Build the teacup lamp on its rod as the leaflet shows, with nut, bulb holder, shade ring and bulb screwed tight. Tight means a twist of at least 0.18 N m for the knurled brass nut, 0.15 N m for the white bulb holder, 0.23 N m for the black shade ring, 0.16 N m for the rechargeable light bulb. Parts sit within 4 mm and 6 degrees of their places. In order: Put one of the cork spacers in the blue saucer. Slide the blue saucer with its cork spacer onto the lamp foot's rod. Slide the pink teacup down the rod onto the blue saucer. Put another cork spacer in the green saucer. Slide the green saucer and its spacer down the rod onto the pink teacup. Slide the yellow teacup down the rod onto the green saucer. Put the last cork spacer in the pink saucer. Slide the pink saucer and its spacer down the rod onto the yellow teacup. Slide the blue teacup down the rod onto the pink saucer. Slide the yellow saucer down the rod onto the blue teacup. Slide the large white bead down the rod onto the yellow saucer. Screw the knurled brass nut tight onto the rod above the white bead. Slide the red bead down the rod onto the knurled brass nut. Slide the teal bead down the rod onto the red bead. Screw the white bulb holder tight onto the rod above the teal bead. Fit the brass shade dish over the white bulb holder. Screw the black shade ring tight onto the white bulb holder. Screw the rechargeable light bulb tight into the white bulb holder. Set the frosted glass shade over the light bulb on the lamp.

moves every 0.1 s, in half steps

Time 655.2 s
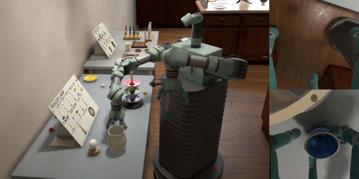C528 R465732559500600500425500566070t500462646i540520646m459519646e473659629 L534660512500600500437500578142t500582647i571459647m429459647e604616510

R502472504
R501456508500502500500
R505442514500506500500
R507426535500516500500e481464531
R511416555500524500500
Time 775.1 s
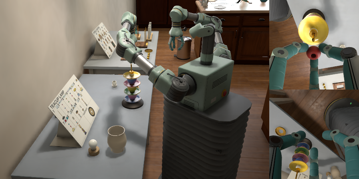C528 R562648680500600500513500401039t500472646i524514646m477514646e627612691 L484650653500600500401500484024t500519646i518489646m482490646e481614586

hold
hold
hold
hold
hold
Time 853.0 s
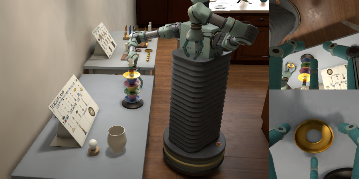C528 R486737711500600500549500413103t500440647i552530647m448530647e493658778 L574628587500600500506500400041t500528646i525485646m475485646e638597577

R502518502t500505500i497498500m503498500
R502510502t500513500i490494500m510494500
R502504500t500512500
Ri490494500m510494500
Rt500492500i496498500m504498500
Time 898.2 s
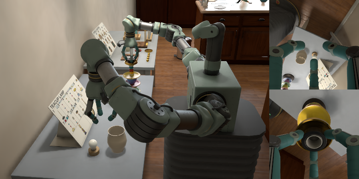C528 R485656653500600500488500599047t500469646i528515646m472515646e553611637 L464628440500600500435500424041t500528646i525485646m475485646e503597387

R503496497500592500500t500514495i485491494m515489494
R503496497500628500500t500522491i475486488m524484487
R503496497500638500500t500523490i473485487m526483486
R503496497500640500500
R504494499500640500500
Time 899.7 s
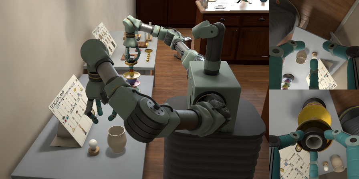C528 R485656653499600500534500406045t500470646i527515646m473515645e552618639 L464628440500600500435500424041t500528646i525485646m475485646e503597387

R503496497499642499500
R503496497499642499500
R503494497500642500500e494502497
R503494497500640500500
R503494497500640500500e497496497
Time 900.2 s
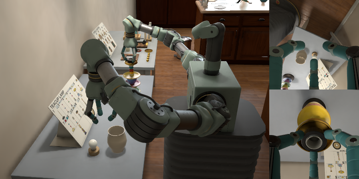C528 R485656653500600500436500423045t500470646i527515646m473515645e551620639 L464628440500600500435500424041t500528646i525485646m475485646e503597387

R503496497500642500500
R501496499500642500500e494496497
R503496497500642500500
R501494499500642500500e494496497
R503496497500636500500t500517494i480489491m520487491
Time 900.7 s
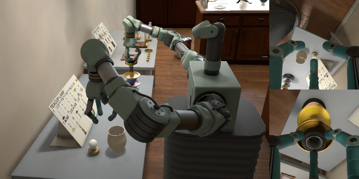C528 R485656653500600500401500517045t500470646i527515646m473515645e551620639 L464628440500600500435500424041t500528646i525485646m475485646e503597387

R501496499500602500500t500506498i493496498m507495498
R504496499501564501500t500499500i501500500m499500500
R503496497501530501500t500498500i502501500m498501500
R503496497t500498500m498501500
Ri500501500
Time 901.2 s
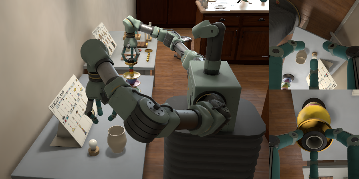C528 R485656653499600500421499561051t500467646i530516646m471516646e551620639 L464628440500600500435500424041t500528646i525485646m475485646e503597387

hold
hold
R503496497501452499500
R503496497501404499500
R501496499501368499500
R501496499500360500500
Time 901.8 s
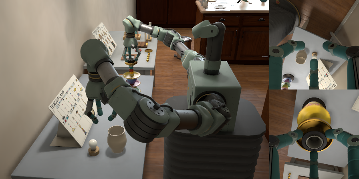C528 R485656653500600501403500523051t500466646i530517646m470516646e551619639 L464628440500600500435500424041t500528646i525485646m475485646e503597387

R503496497500356500500
R503496497500356500500
R503496497500354500500
R503496497500356500500
R503496497501356499500
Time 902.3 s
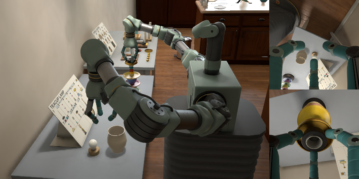C528 R485656653499600500433499426052t500466646i530517646m470516646e552617639 L464628440500600500435500424041t500528646i525485646m475485646e503597387

R503496497501356499500
R501496499500354500500i501500500
R501496499500354500500
R503496497500354500500t500499500i501501500
R503496497500356500500m499501500
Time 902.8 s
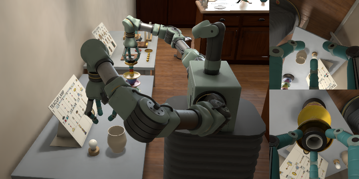C528 R485656653500600500533500406052t500466646i530517646m470516646e552614638 L464628440500600500435500424041t500528646i525485646m475485646e503597387

R503496497500356500500
R503496497500356500500
R503496497500354500500
R503496497500354500500t500499500e496480493
R501496499500354500500
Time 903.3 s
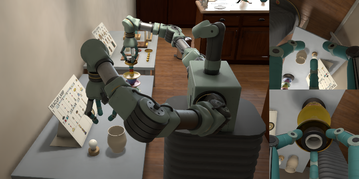C528 R485656653501600500599499484054t500465646i531517646m469517646e552612638 L464628440500600500435500424041t500528646i525485646m475485646e503597387

R503496497500356500500t500499501m500501501
R503496497500356500500e494498497
R503496497499356501500i501501500
R503496497499354501500
R501496499500354500500e494500497
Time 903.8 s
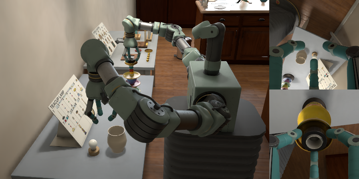C528 R485656653500600499561500579056t500464647i531518646m469518647e553610637 L464628440500600500435500424041t500528646i525485646m475485646e503597387

R501496499500354500500
R503496497500362500500t500505500i497498501m504497500
R503496497500394500500t500506500m505497500
R503496497500430500500t500506500i496498500m505497500
R503496497500466500500t500500499i495497500m501499500
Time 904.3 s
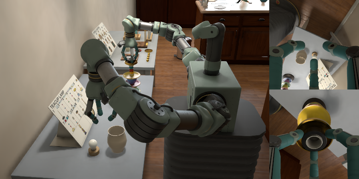C528 R485656653500600500477500597049t500468647i529517647m472516647e553609637 L464628440500600500435500424041t500528646i525485646m475485646e503597387

Ri495497499
Rt500511497i489493496m513493495
Rt500521493i479488490m524487489
Rt500527489i471483484m532483483
Ri471483484
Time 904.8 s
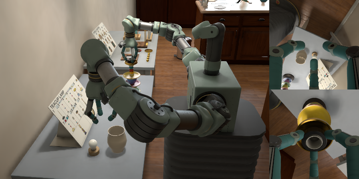C528 R485656653501600500472500596045t500470646i527516646m473515647e553609637 L464628440500600500435500424041t500528646i525485646m475485646e503597387

R503496500501526501500
R501496499501572501500
R501496499501614501500
R501496499500638500500
R501496499500646500500
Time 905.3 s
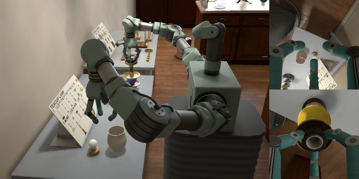C528 R485656653500600500525500597045t500470646i527515646m474516646e553611637 L464628440500600500435500424041t500528646i525485646m475485646e503597387

R503496500500646500500
R503496500500646500500
R503496500500648500500m529482484
R503496500501648499500
R504496499501648499500
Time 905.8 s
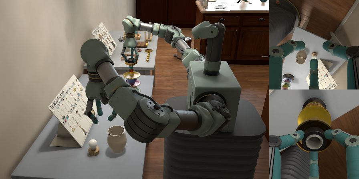C528 R485656653500600499597500523045t500470646i527515646m473515647e552613638 L464628440500600500435500424041t500528646i525485646m475485646e503597387

R503496497501648499500
R503496497501648501500
R503496497501646501500
R503496497500646500500
R503496497500646500500
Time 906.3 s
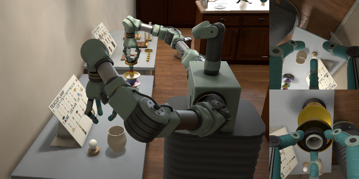C528 R485656653500600500566500425045t500470646i527515646m474515646e552616638 L464628440500600500435500424041t500528646i525485646m475485646e503597387

R503496497500648500500
R503496497500648500500t500524490m529481483
R503496497500648500500
R503496497500648500500
R503496497500646500500
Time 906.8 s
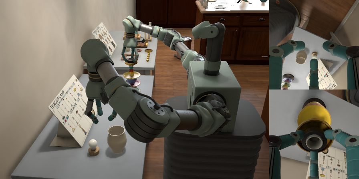C528 R485657653500600500464500407045t500470646i527515646m474515646e551619639 L464628440500600500435500424041t500528646i525485646m475485646e503597387

R503496497500646500500
R503496497500646500500
R503496497500648500500
R503496497500648500500
R503496497500648500500
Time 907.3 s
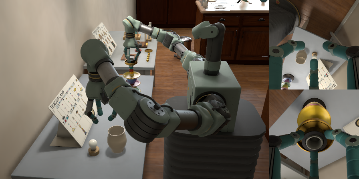C528 R485657653500600500401500488045t500470646i527515646m474515646e550622639 L464628440500600500435500424041t500528646i525485646m475485646e503597387

R501496499500648500500
R501496499500620500500t500513496i484491494m515490494
R501496499501572501500t500501500i499500500m500500501e493498499
R503496497501504501500t500499500i501501500m499501500
R503496497501438501500t500498500i502502500m498501500e510470498
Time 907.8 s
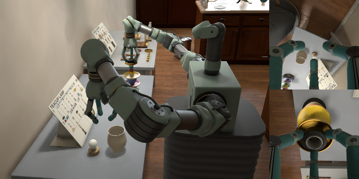C528 R485656653500600500418500557049t500468647i529516647m472516647e549623639 L464628440500600500435500424041t500528646i525485646m475485646e503597387

R503498497500390500500t500497499i503502499m497502499
R501496499500366500500i502501500
R503496497500358500500
R503496497500354500500t500499500
R503496497500354500500
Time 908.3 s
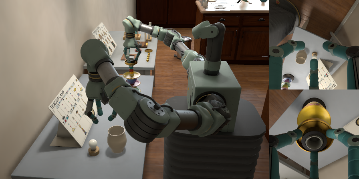C528 R485657653500600500405500469055t500465646i531518647m469518646e551619639 L464628440500600500435500424041t500528646i525485646m475485646e503597387

R501496499500354500500t500499501
R501496499500354500500
R503496497500354500500
R503496497500354500500
R503496497500354500500
